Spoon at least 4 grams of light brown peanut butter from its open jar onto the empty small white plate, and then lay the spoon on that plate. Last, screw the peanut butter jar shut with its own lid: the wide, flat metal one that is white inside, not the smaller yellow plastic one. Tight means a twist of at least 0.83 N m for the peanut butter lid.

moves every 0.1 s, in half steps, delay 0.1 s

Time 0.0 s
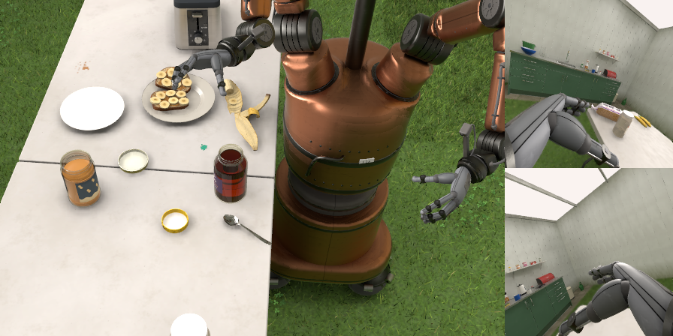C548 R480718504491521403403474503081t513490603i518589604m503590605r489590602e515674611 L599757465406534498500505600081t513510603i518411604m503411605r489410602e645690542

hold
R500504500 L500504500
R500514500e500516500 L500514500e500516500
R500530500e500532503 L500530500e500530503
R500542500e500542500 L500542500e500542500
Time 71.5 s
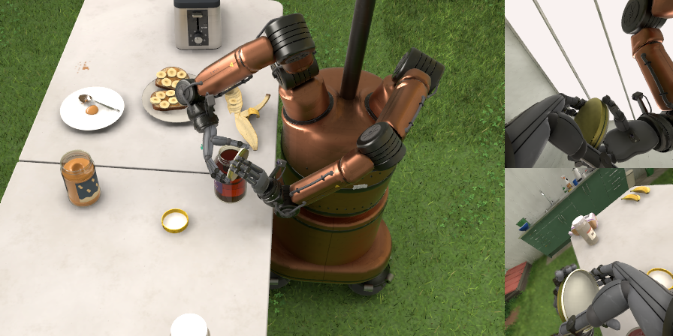C548 R499788513587525458451549428081t513489603i517585605m503585605r490583603e529718547 L498787513413459527484576563081t514524595i518405602m503410605r489413602e589778520

Li500498497
Rt500509502r500499500 Lt500499500i500498496
Li500499496
Lt500498500i500499499
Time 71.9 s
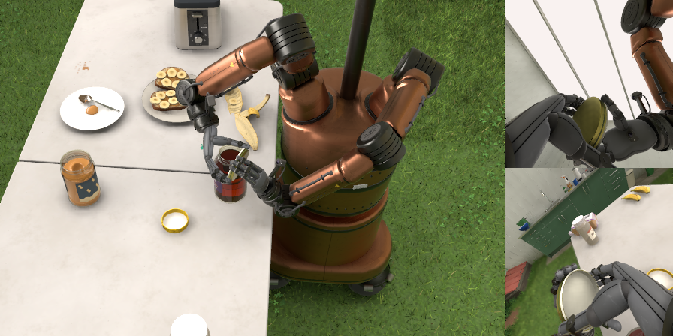C548 R499788512587525458451549428081t514489603i517585605m503585605r490583603e529718547 L498787513413459527484576563081t514525594i518404599m503409604r489413602e588778521

Li500500501
Lt499502499i500494498r501489496
Lt499499501i500497498m500502500r501495499
Rt497509502 Lt499498502
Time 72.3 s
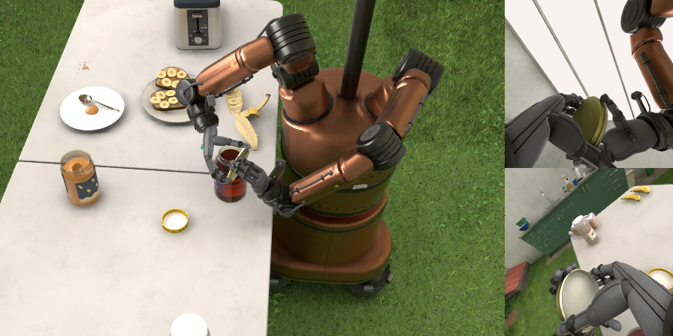C548 R499788513587525458451549428081t514489603i517585605m503585605r490583603e529718547 L498787513413459527484576563081t513526593i518400597m503409604r490406600e588778521

Li500501500m500503501r500503502
hold
L501498498500504500500
L505498496497508498500t500497502i500501501m500503501r500501501
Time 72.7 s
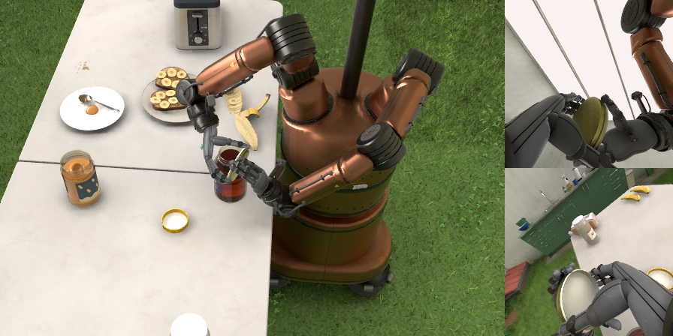C548 R499788513587525458451549428081t512489603i517585605m503585605r490583603e529718547 L498786513413459529485576563081t513523596i518401597m504411605r490409602e589778521

L509500494494510498500t500496502i500503502m500504500r500502501
L510500493492510497500r500503500
L506500495494508498500t500499501m500492496r500494496
Lt500502499i500496498m500483492r500488493
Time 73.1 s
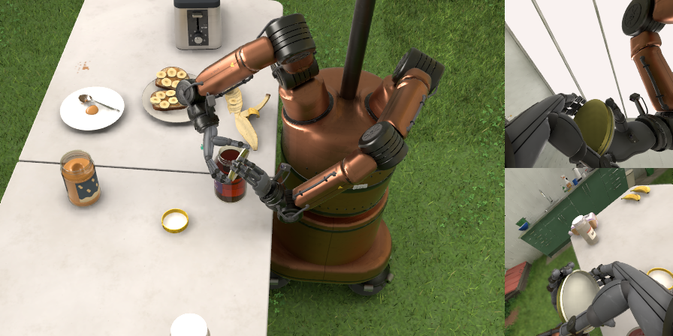C548 R499788513587525458451549428081t512489603i517585605m503585605r490583603e529718547 L500787512415462536490579560081t513520597i518403599m504413605r490410601e590777520

L502500501500502500500t500503499m500485493
Rt501509502i500494501m501495501 Lr500493496
hold
Lt500499501i500502502m500503502r500503502
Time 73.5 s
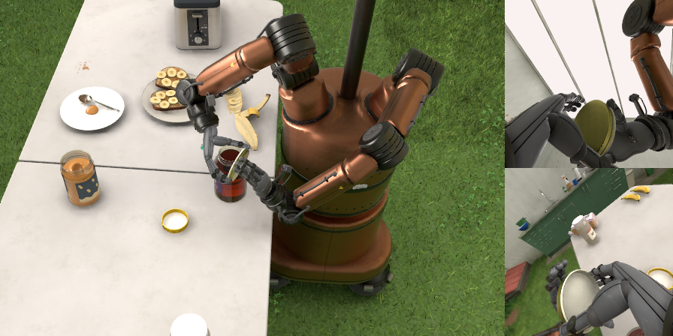C548 R499788513587525458451549428081t512489603i518585605m503585605r490583603e529718547 L500787512415462537491579560081t513523596i518399597m503398598r490398595e590777520

Lt500490506i500512507m500512507r500512507
Lt500488507i500512507m500512507r500512507
Lt500489505i500514506m500512505r500512504
Lt500501499i500512503m500512502r500512501
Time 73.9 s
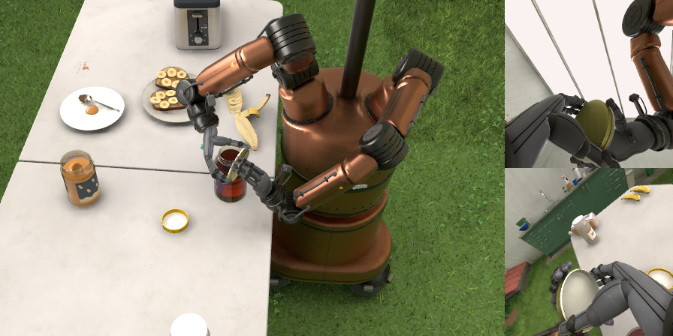C548 R499788513587525458451549428081t514489603i518585605m504585606r490583603e529718547 L500787512415462537491579560081t512514602i518410604m504411605r490412602e590777520

Lt500507496i500499500m500511501r500511500
Lt500497501i500498499m500500501r500501500
Lt501484505i500499500m500498500
Lt500479507i500506502m500501501
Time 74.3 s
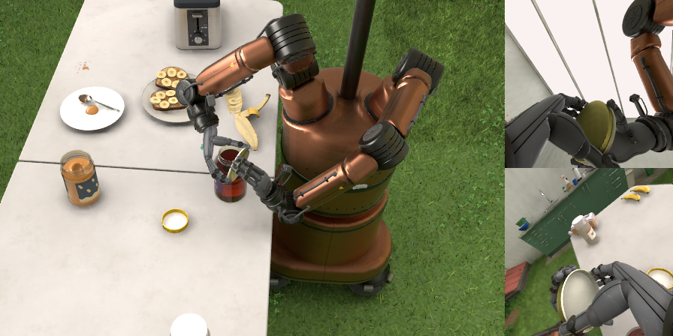C548 R499788513587525458451549428081t513489603i518585605m503585606r490583603e529718547 L500787512415462537491579560081t512514601i518411604m504413606r490416602e590777520

Lt500484504i499507502m500506500r500500501
Rt498509501 Lm500509501r500503501
Lt500489502i499509502
Lr500502500
